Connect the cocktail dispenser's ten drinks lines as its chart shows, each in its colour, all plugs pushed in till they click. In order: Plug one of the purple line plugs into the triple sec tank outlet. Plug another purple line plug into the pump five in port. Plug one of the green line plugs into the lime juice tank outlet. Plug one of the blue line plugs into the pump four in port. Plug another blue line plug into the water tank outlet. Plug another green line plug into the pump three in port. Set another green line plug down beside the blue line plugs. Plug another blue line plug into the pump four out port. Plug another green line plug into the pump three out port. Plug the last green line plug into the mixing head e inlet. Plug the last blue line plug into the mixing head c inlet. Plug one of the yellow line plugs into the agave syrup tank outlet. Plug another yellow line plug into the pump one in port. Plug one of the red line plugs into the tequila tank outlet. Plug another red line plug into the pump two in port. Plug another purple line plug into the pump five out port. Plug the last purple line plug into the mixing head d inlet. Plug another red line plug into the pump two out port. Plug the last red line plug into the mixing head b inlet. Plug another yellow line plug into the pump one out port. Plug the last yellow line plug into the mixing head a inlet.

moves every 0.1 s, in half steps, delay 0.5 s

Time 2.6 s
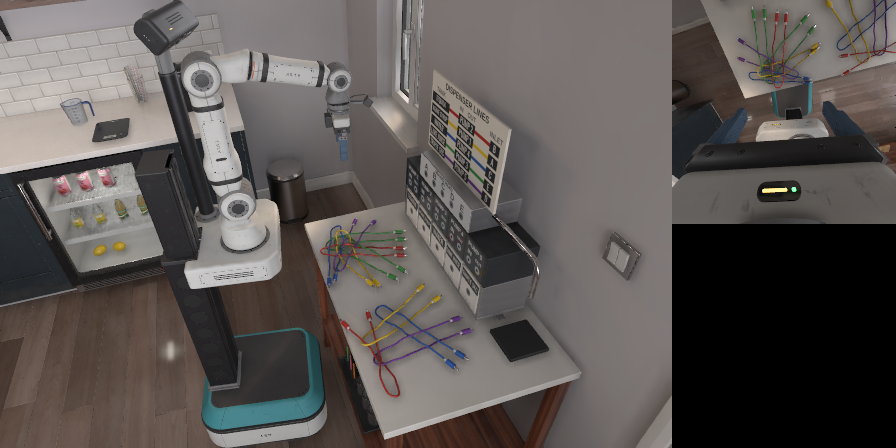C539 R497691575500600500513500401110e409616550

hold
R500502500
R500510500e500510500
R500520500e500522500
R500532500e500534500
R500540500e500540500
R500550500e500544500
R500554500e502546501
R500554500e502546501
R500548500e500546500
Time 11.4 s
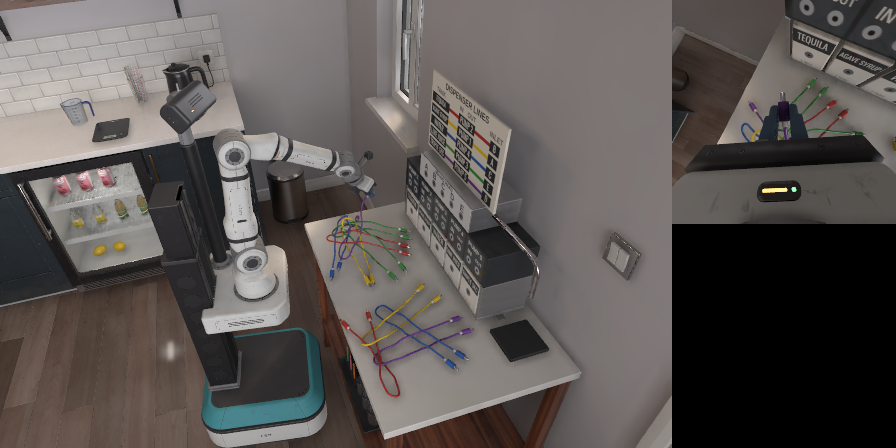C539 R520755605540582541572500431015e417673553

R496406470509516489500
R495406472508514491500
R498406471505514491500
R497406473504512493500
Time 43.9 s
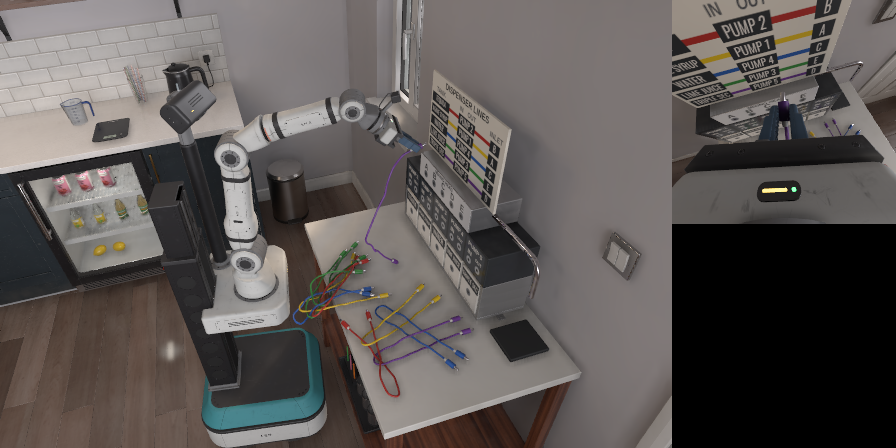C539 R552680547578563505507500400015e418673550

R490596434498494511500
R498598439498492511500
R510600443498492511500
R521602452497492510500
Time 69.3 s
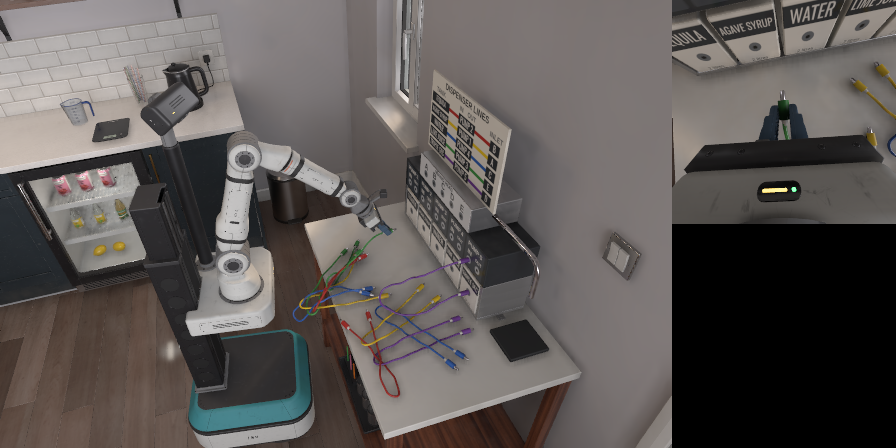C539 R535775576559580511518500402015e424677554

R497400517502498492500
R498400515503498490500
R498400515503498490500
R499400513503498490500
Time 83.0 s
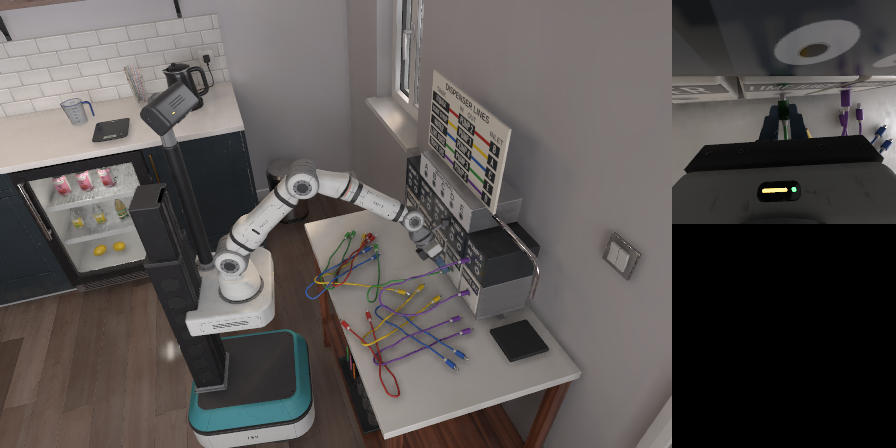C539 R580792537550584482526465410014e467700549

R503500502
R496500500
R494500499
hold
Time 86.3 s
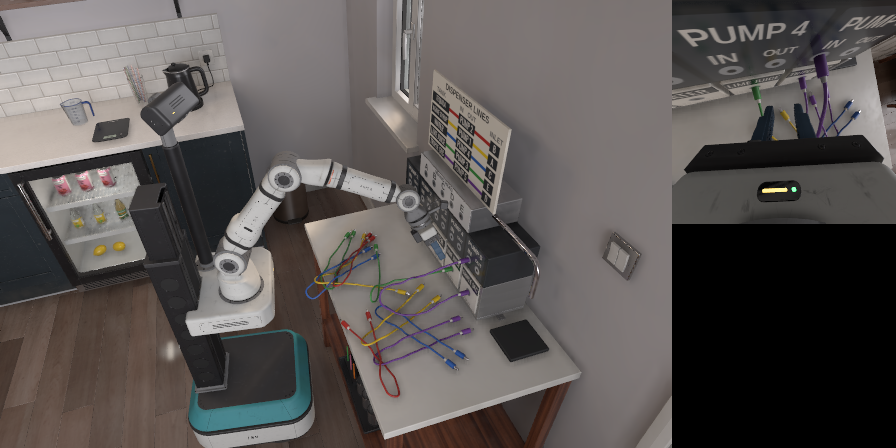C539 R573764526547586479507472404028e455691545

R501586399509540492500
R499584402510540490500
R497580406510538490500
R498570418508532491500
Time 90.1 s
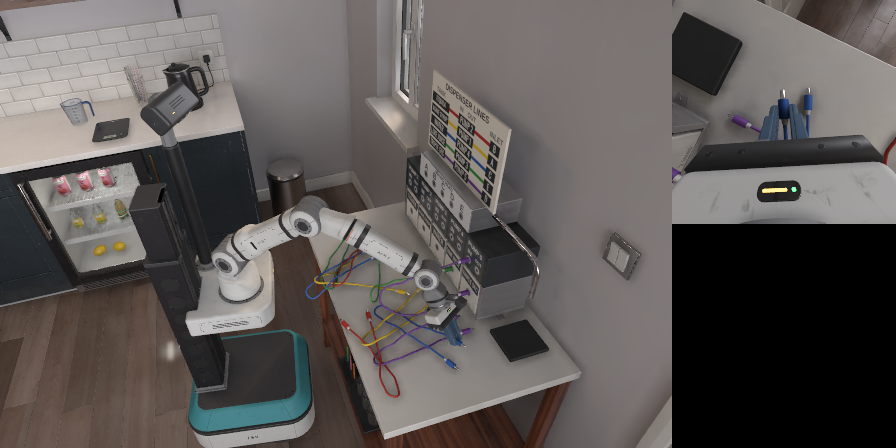C539 R575791465537587467434500425015e472712519

R504398481490496485500
R500398484490494485500
R496398486490494485500
R490398490489496487500
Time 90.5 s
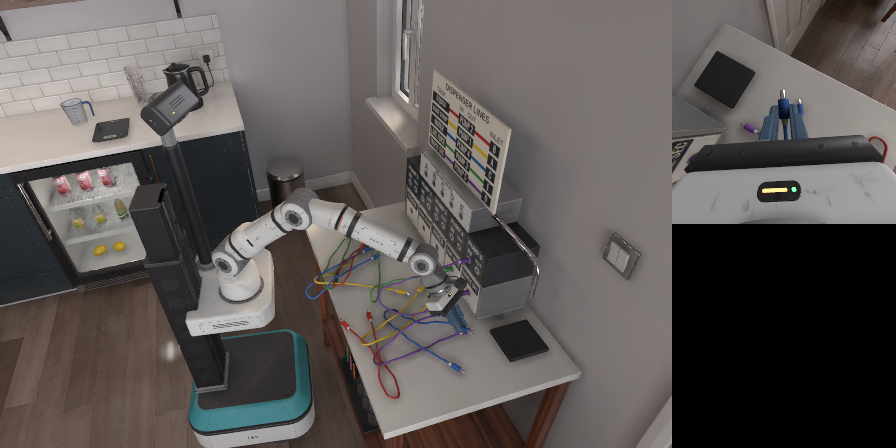C539 R576771460546581463437500422015e467706520

R485398494491496488500
R483400497492496486500
R480402502492496486500
R475402507491498488500
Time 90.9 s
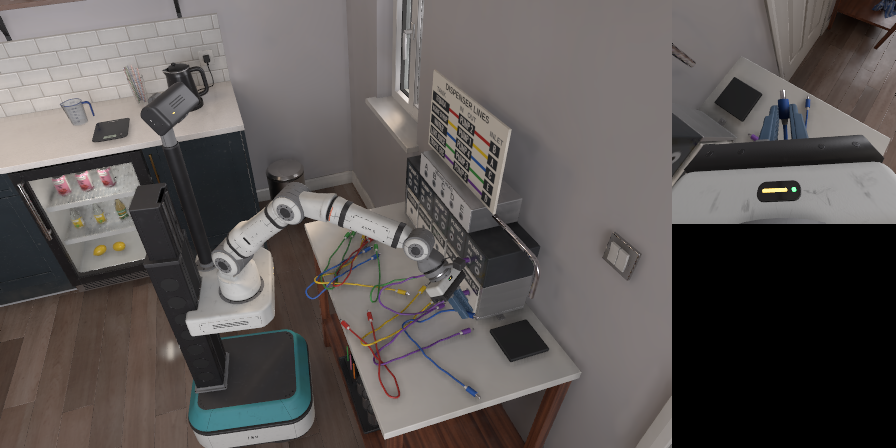C539 R577751456555573460440500420015e462701520

R472402509491498488500
R469402510491498488500
R466404511492498486500
R467404513492498486500
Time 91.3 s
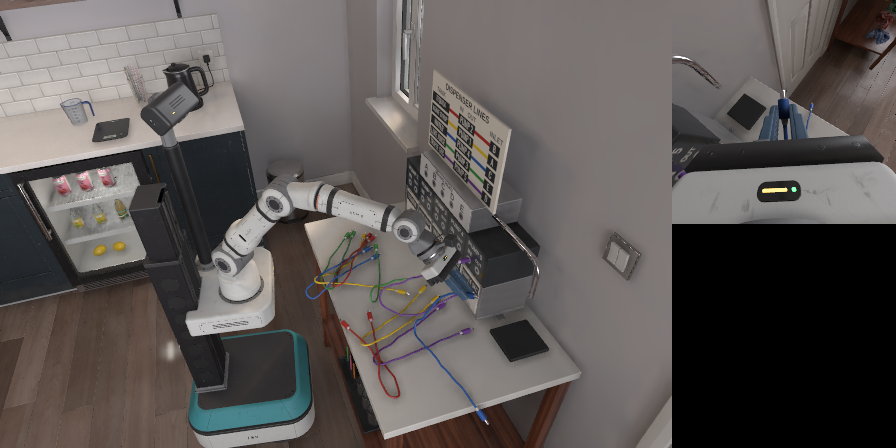C539 R574731455563565457443501418015e455695522

R467404513492498486500
R468404512493498489500
R466404511493498489500
R465404512491498488500
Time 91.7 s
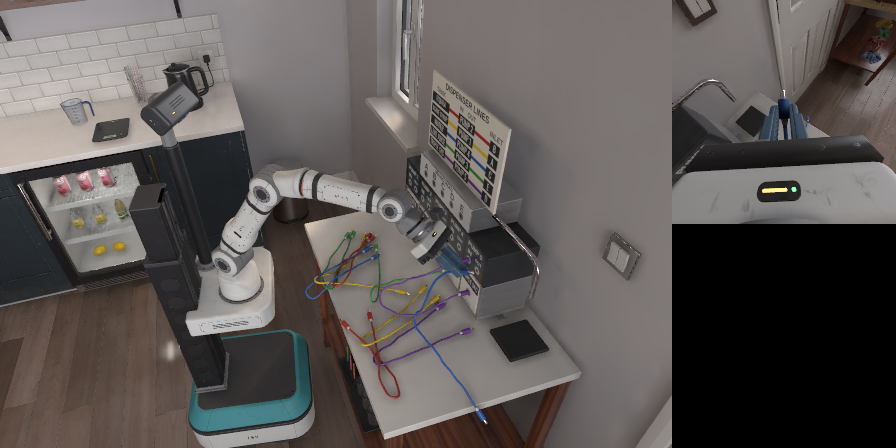C539 R568711457568556454444500417015e447688526

R467402513492498486500
R467402513492498486500
R468404512492496486500
R467404513491496488500
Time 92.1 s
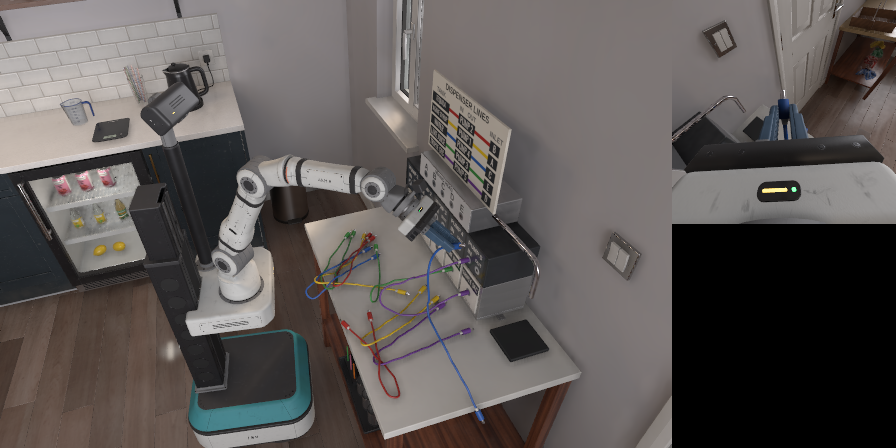C539 R562692460574548452445500416015e438683529

R467404513494498487500
R467404513494498487500
R470404513492498486500
R471402511491498488500
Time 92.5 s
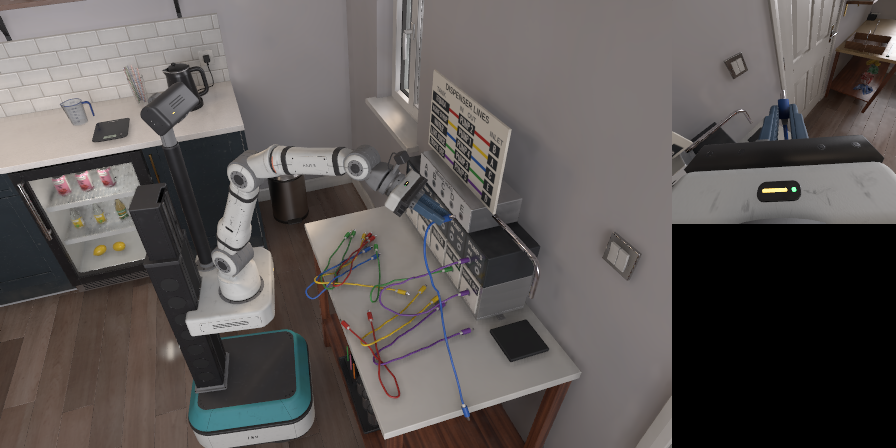C539 R555673462578538451447500416015e432680532

R473404510492498486500
R476404509492498486500
R477408508494498487500
R482418508494498490500
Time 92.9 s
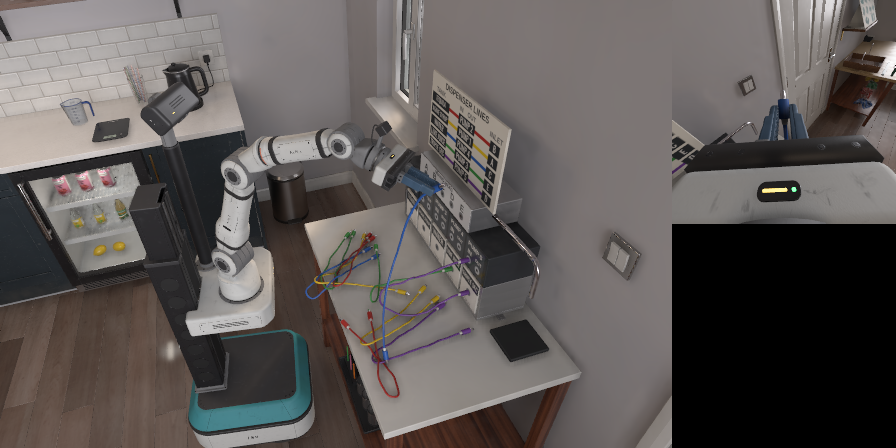C539 R548654465582528451448501414015e427678534

R484442507495498493500
R484470507
R485490505499500497500
R489500503
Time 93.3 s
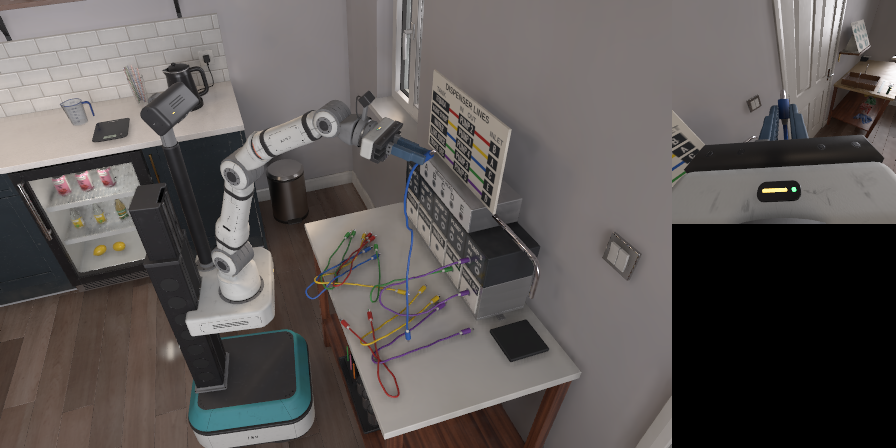C539 R543634467585517450450500414015e427678534

R492500502
R494500503
hold
hold
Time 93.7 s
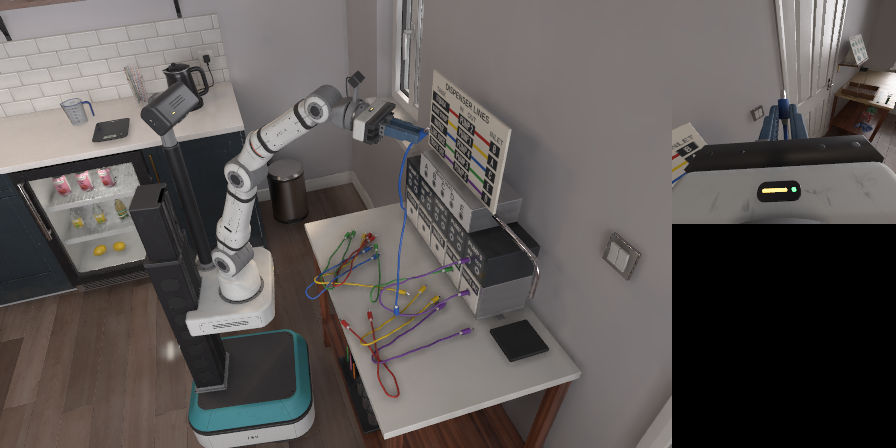C539 R540625469586513451450500413015e430680532

hold
hold
hold
hold
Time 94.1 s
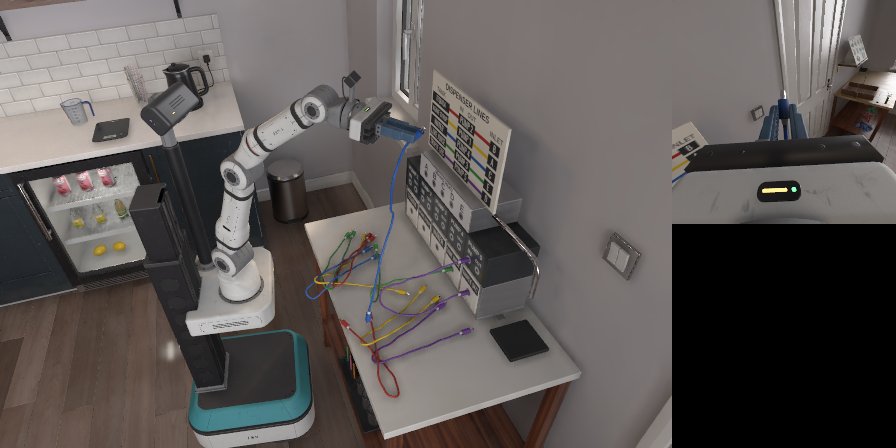C539 R538624469586512451450500413015e427678533

hold
hold
hold
hold
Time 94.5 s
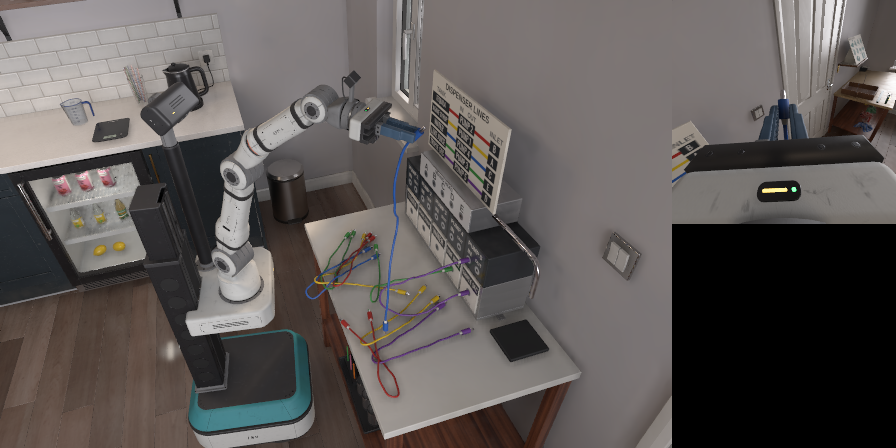C539 R538624469586512451450500413015e427678533

hold
hold
hold
hold
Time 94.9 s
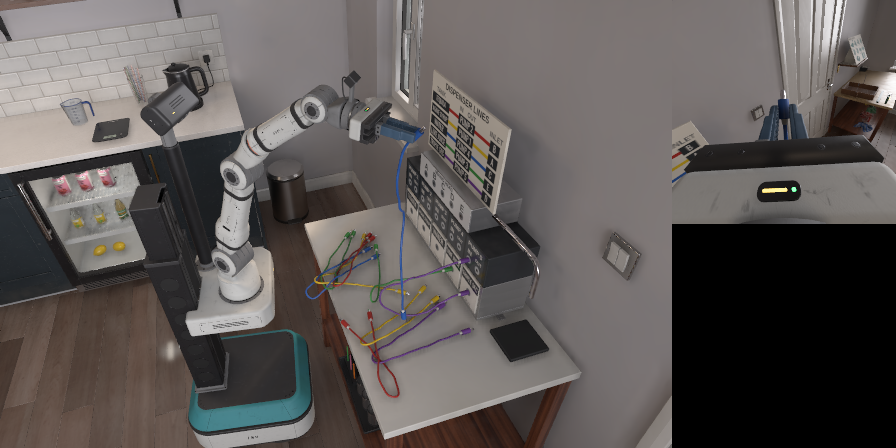C539 R538625469586512451450500413015e427678533

hold
hold
hold
hold
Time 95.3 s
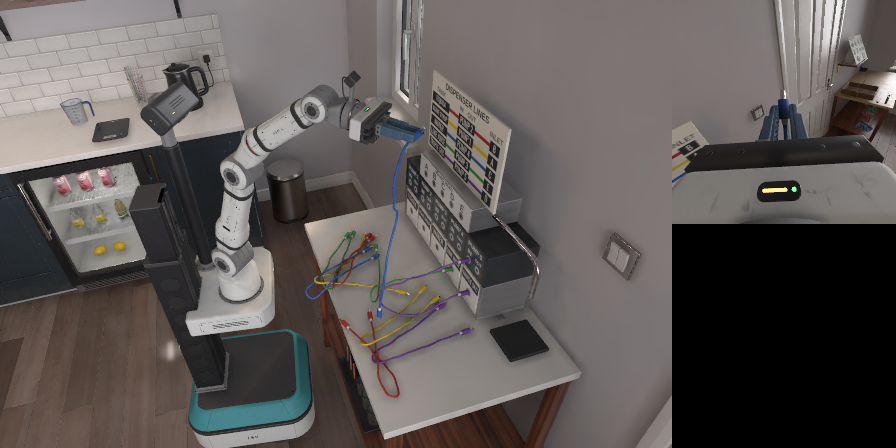C539 R538625469586512451450500413015e427678533

hold
hold
hold
hold
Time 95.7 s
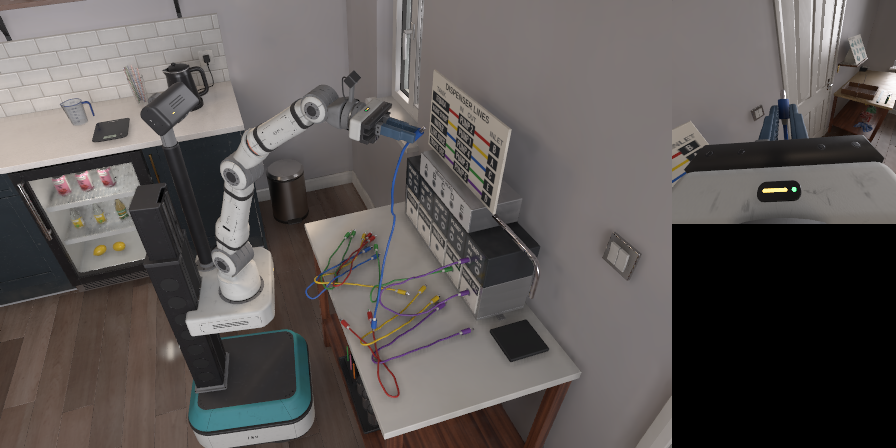C539 R538625469586512451450500413015e427678533

hold
hold
hold
R502500497
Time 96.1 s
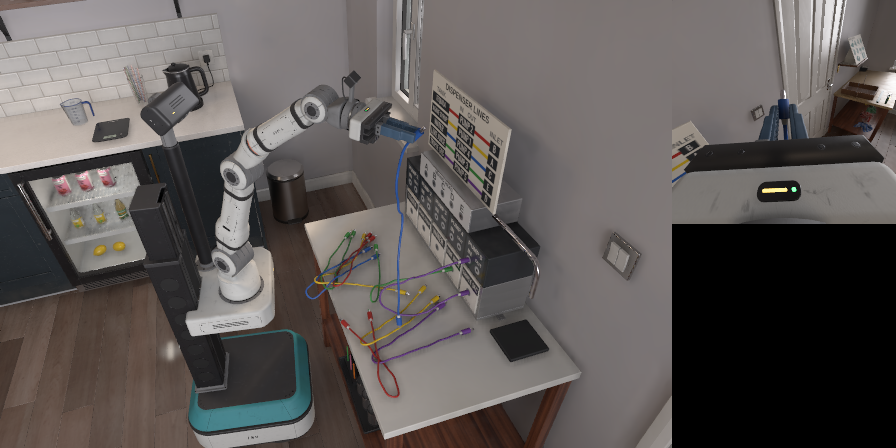C539 R538625469586512451450500413015e427678533

R506500494
R510500490
R512500486
R516498484
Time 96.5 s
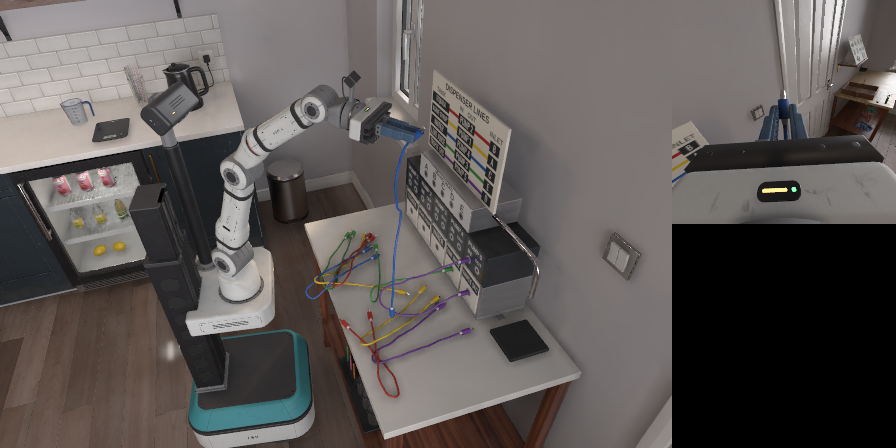C539 R538625469586512451450500413015e427678533

R521502480
R525520480
R525542480500502500500
R525560484501504503500
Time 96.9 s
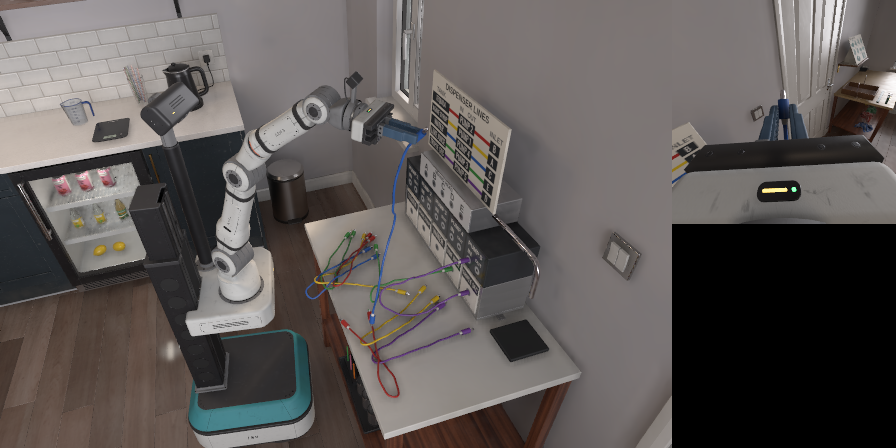C539 R539625468586512451450500413015e429679532

R528574488501504505500
R530588492504502509500
R527594497506502513500
R523600504511500518500
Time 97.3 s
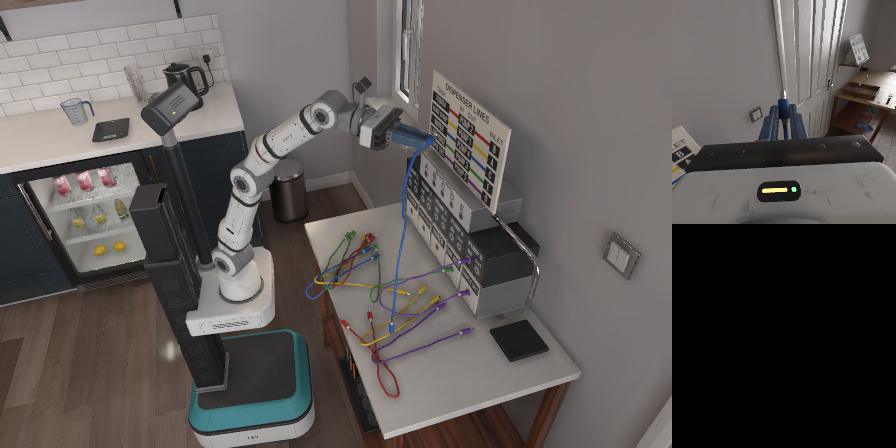C539 R544627464586513451450500413015e434682529

R522608510514496524500
R518610517516492528500
R510608527515488527500
R505602540514486524500
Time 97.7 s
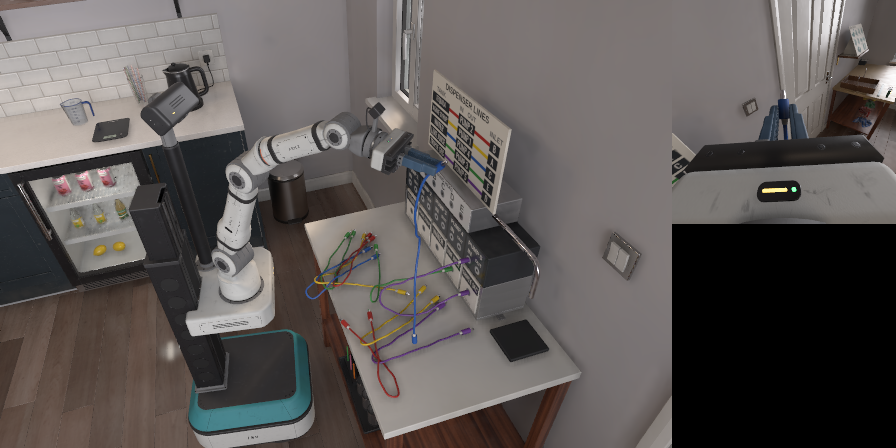C539 R549643461584517449448500414015e431680531

R498596547512484523500
R493586556509484521500
R489582563508482518500
R480576571506482517500
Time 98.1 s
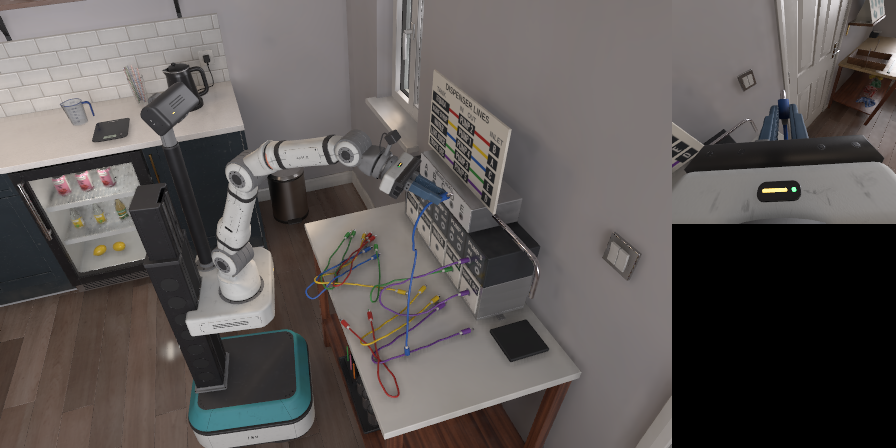C539 R554664464582535454451500413015e430680532

R472574576507482516500
R467572582506482517500
R463572585504480516500
R466574584504480516500
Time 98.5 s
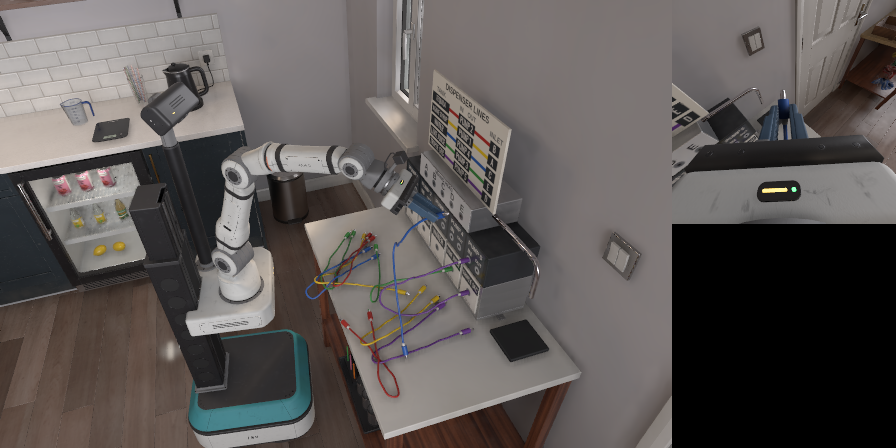C539 R553683474580549466461499408015e427678535

R469576586504478516500
R476580586503476518500
R483582585503474518500
R497584581502472520500
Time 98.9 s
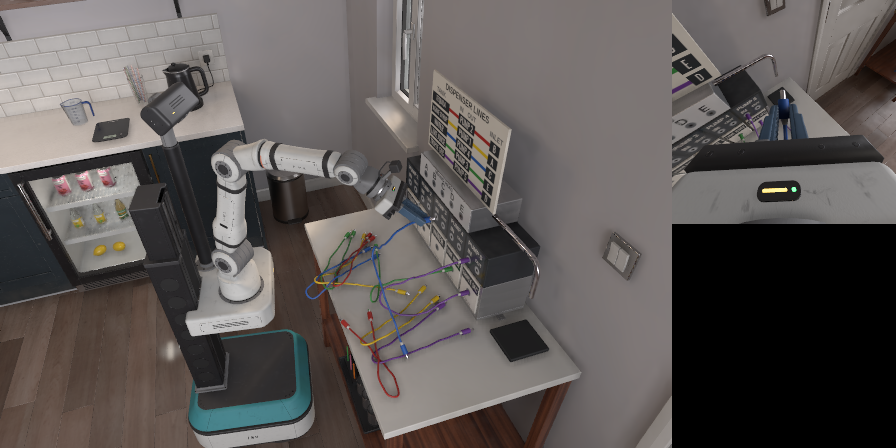C539 R548698489577559478472500404015e420676540

R511586578501470519500
R529588574501468519500
R539586569499468518500
R546584564497470517500
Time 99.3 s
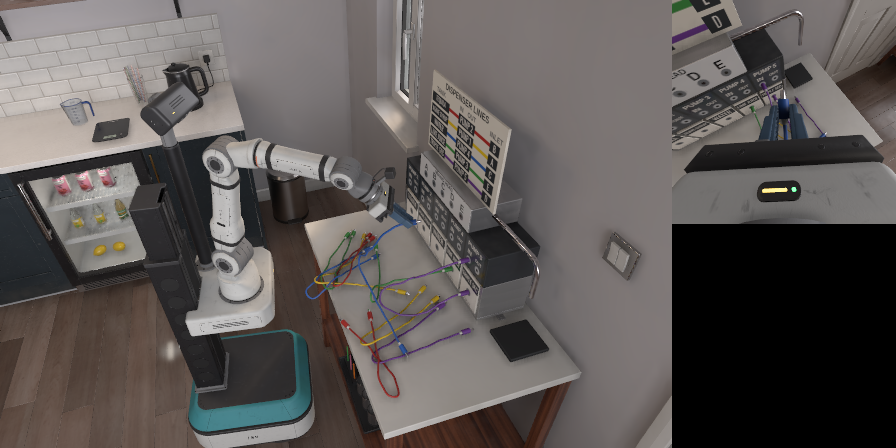C539 R543713506573568491488499401015e413674544

R551584559498474515500
R556582555497480512500
R561580551498484511500
R565576547498492508500
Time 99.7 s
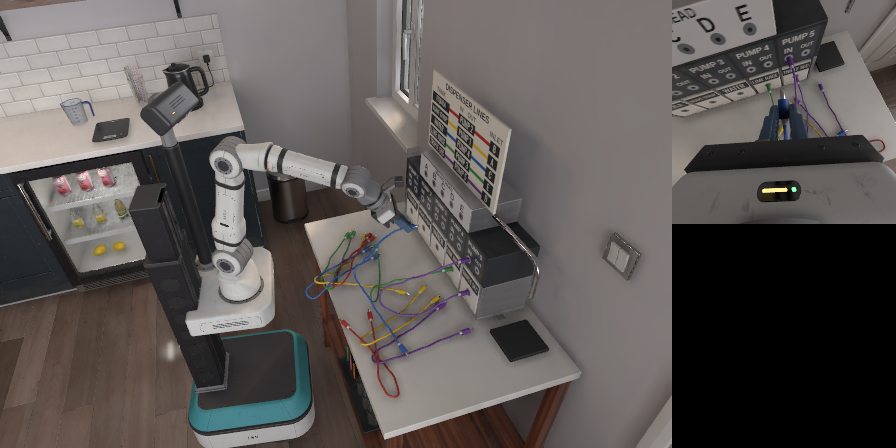C539 R546731522564577505509500400015e418675544

R568568539499498506500
R564554530498500503500
R554536522
R532518512500500500500
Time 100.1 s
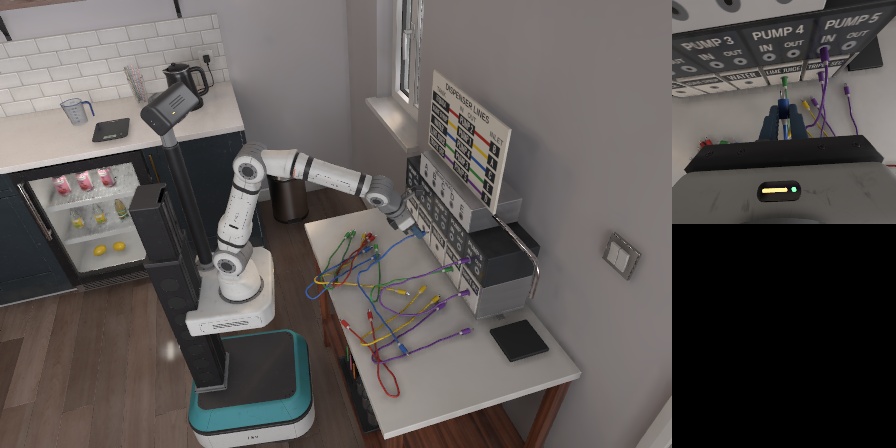C539 R557748533554583514525500403015e433679543

R513506505
R502498501
R500498500
hold
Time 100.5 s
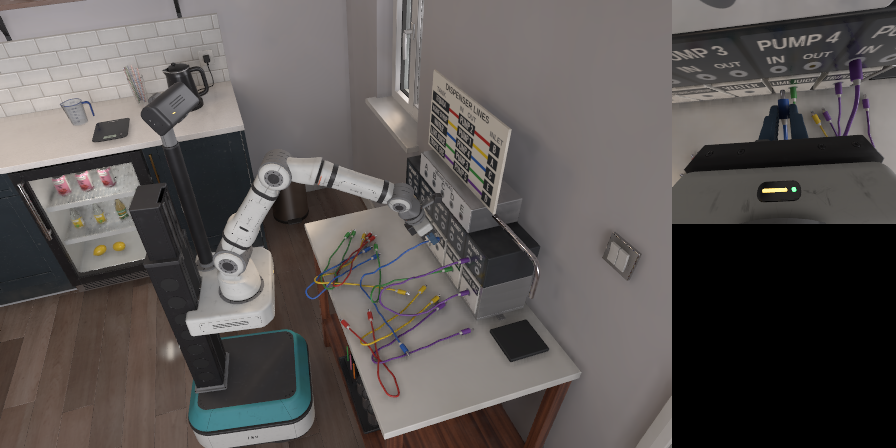C539 R570760541550586514528500404015e449687543

hold
hold
R507496504
R516494509
R517496510
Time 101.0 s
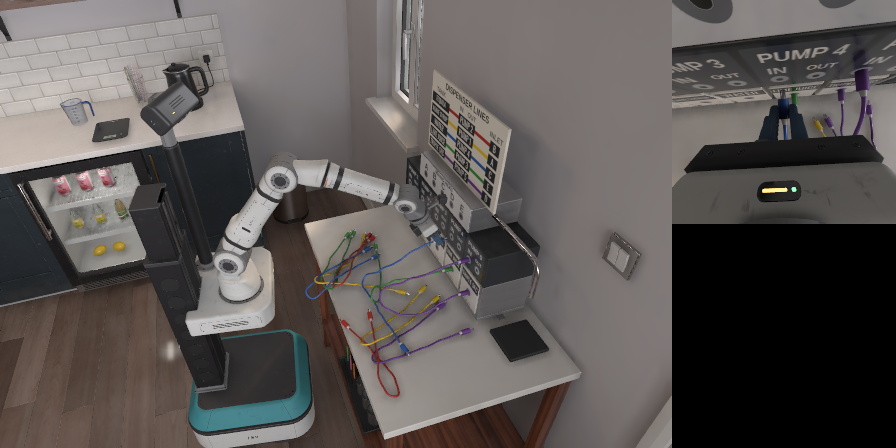C539 R573762542550586514527500404015e454690544

R515500506
R514502504
R516504505
R518502506
R520500505
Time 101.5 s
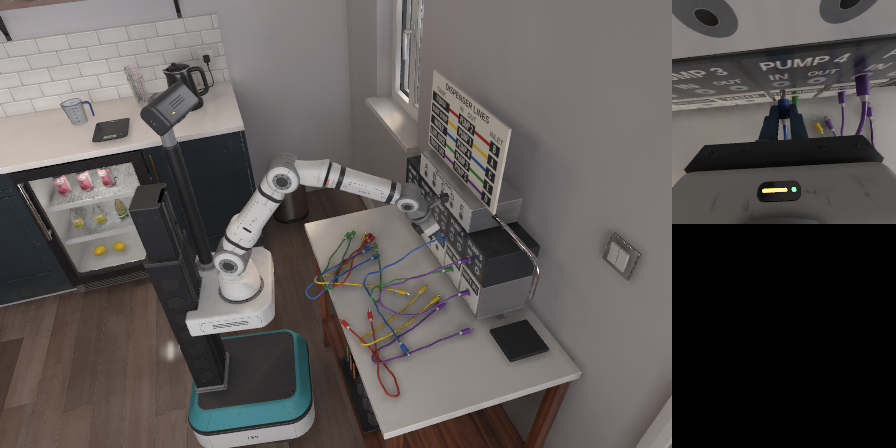C539 R575761543550586514527500404015e455690544

R526500508
R526500508
R526500508
R516500505
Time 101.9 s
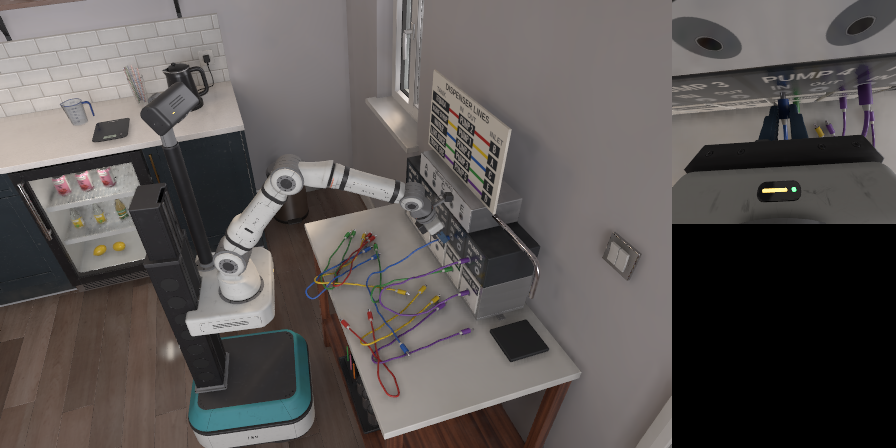C539 R577762544550586514527500404015e457692544

R508500502
R500500500
R498500499
hold
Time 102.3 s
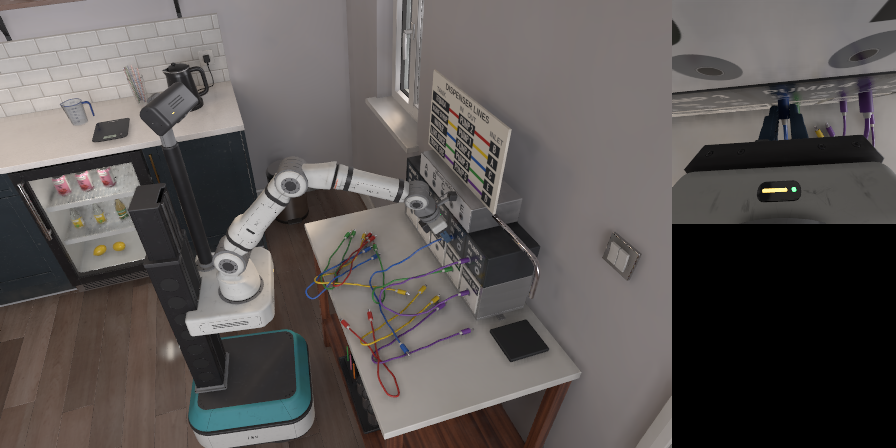C539 R580762544548587514528500404015e461694544

hold
R498500499500500500513
hold
hold
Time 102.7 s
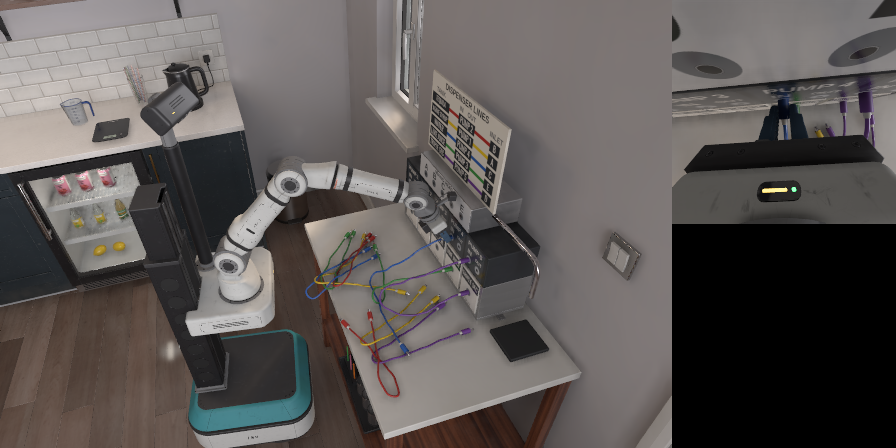C539 R580762544549586514528500404015e460694544

hold
R500498500
hold
R497494501
R484470495
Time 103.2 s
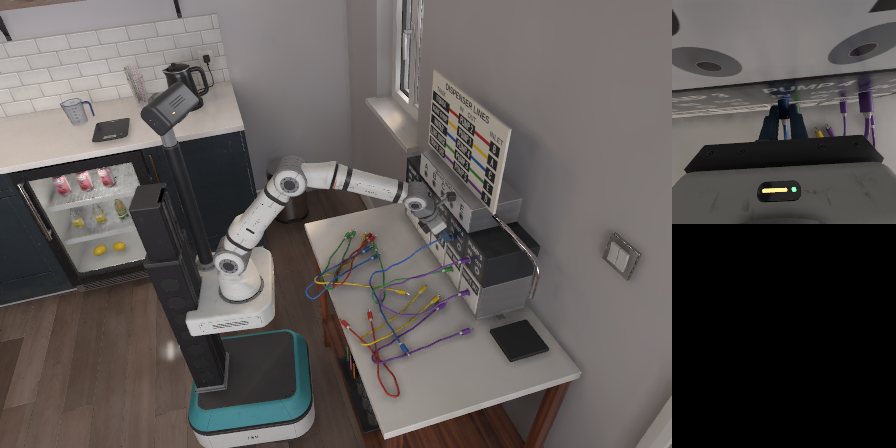C539 R580762544550586514528500404019e460694544

R467444486500504500500
R449452452500524500500
R437484417500544500500
R433518392499560502500
R432532385499566502500
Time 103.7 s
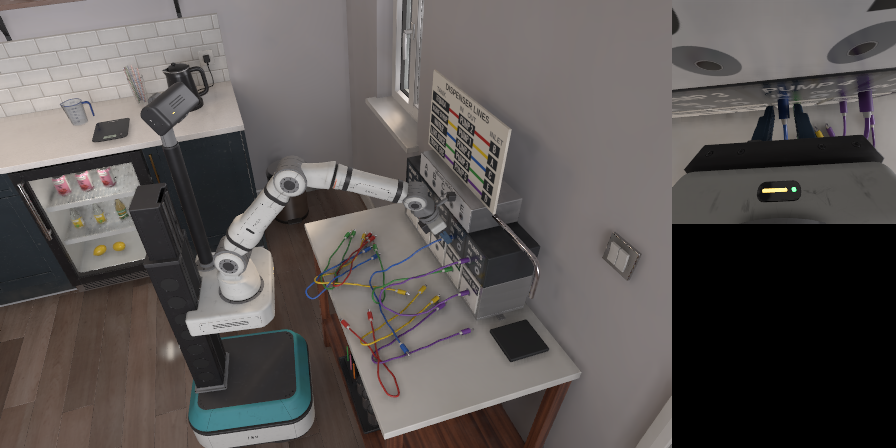C539 R580762544550586514528500404028e459694544

R433540383499570502500
R432544382500570500500
R433554388500568500500
R436566394499564502500
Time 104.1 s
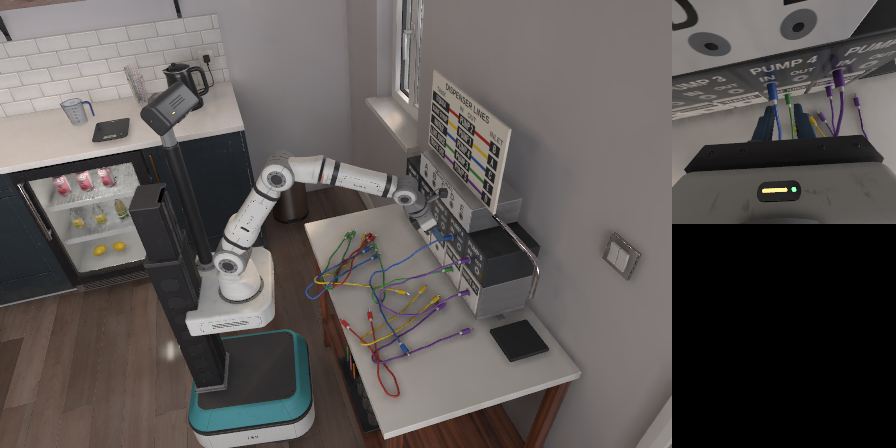C539 R571754536551585507513500401028e450687543

R441578399501560503500
R442584404501558503500
R444586408499556502500
R447580416499552502500
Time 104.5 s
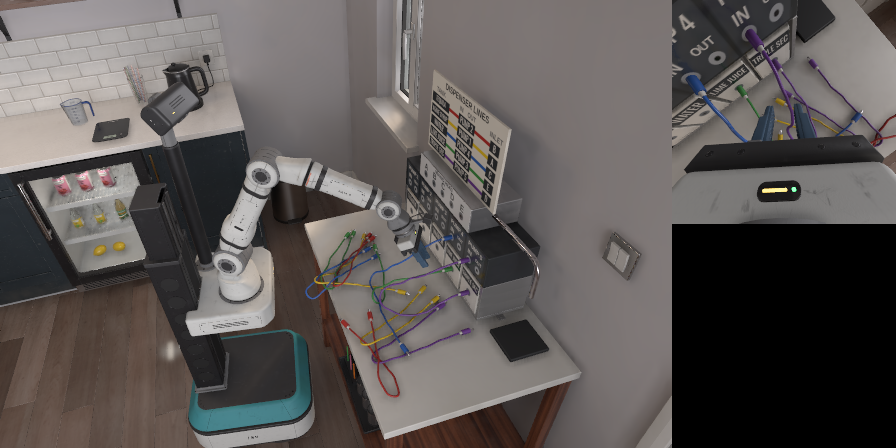C539 R557761513549586483467500406028e441683541

R455566430500542500500
R465548448500532500500
R480528470500520500500
R491512488
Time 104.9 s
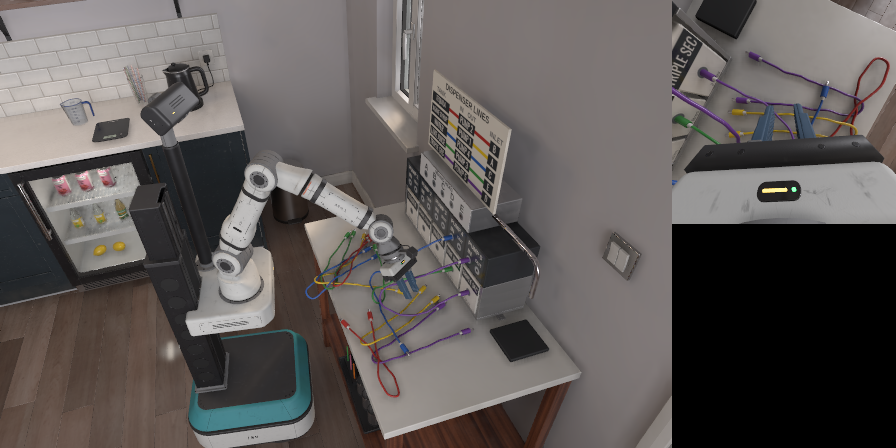C539 R544776493537587466431501427028e443684537

R498502496
hold
hold
hold
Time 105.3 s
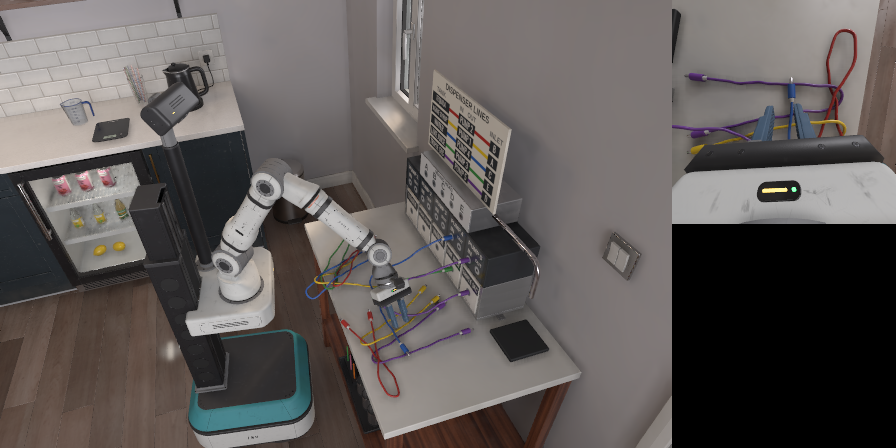C539 R535789478525587457413501451028e448688531

hold
hold
R502500501
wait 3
R506522485503500502500
R512544470509498505500
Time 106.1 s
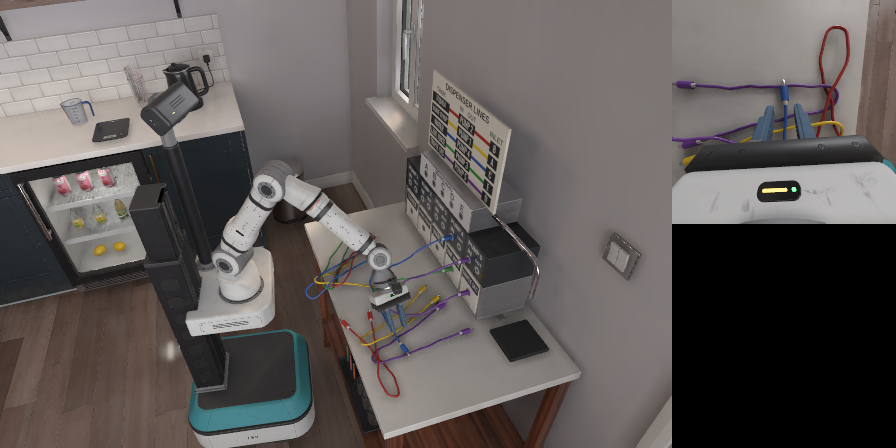C539 R534791477523587456411500454028e448688531

R515560465
R514552471
R511542481500500500500
R507534483
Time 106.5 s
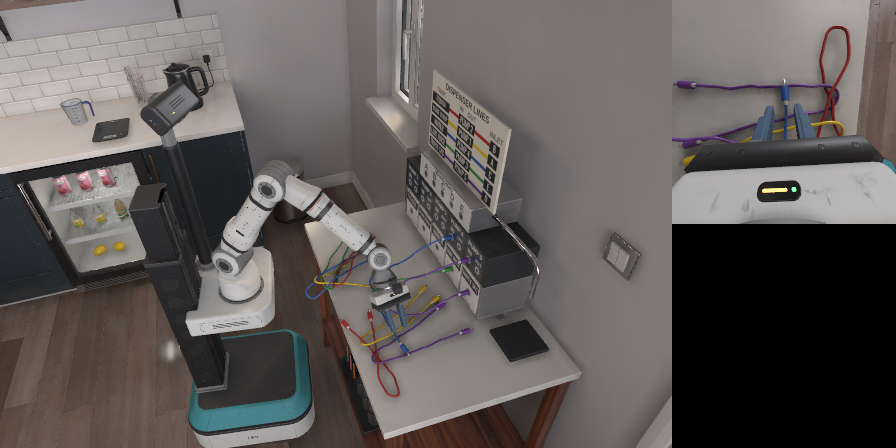C539 R534791477523587456411500454028e449688531

R502520492
hold
hold
hold
